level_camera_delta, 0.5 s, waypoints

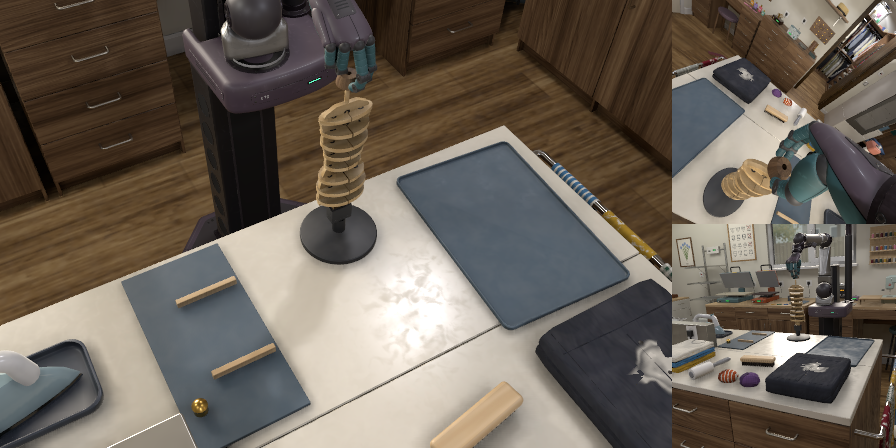R 33 685 903, 0 100 0, 50 0 -86, 29, tips 15 22 124, 24 65 125, 7 68 126, -10 42 58, -21 41 53. Base. Camera 1950, 1 75 66, 100 -1 0

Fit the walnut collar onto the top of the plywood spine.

R499513497500500502485t501508499i499497499m500496499r500500500l501500500
